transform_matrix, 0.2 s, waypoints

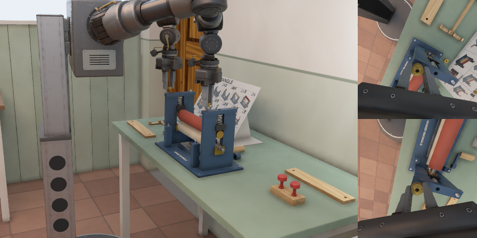R 400 -341 271, 0 0 -100, 78 62 0, 24. L 353 -23 272, -1 0 -100, 92 39 0, 26. Base. Camera -127 -1584 582, 31 91 -27, 95 -31 3
right matrix: -0.625 0.781 -0.001 0.400 0.781 0.625 0.004 -0.341 0.004 0.002 -1.000 0.271; gripper: 0.024
left matrix: -0.394 0.919 -0.006 0.353 0.919 0.394 0.001 -0.023 0.003 -0.005 -1.000 0.272; gripper: 0.026
base: 0.000 0.000 0.000

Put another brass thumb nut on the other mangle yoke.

right matrix: -0.625 0.781 0.002 0.400 0.781 0.625 0.004 -0.341 0.002 0.004 -1.000 0.261; gripper: 0.013
left matrix: -0.393 0.919 -0.004 0.353 0.919 0.393 0.000 -0.023 0.002 -0.004 -1.000 0.261; gripper: 0.013
